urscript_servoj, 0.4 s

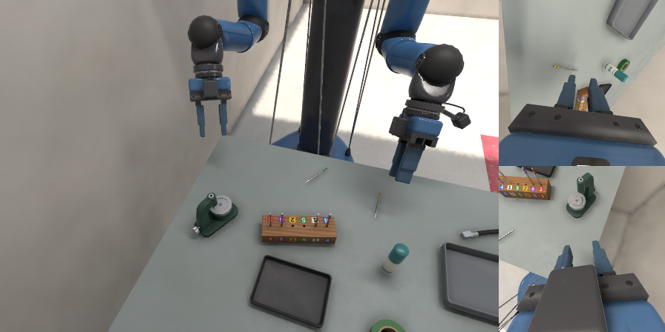R joints -4 -4 123 14 -82 -30, 514 -131 117, 57 28 -77, 56 -82 11, 40. L joints 17 -11 128 9 -81 -89, 467 296 98, 59 2 -81, 77 27 57, 26. Torso joints 669. Camera 946 198 610, -56 -31 -76, -42 91 -6
servoj([-0.0719, -0.0708, 2.1444, 0.2458, -1.4225, -0.5199]) # right
rq_move(146) # right
servoj([0.2919, -0.1946, 2.2268, 0.1571, -1.4196, -1.5560]) # left
rq_move(184) # left
set_torso([0.669])

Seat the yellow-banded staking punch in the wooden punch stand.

servoj([0.0033, -0.0987, 2.1821, 0.2092, -1.4497, -0.5724]) # right
servoj([0.2466, -0.1978, 2.1766, 0.1340, -1.3833, -0.8304]) # left
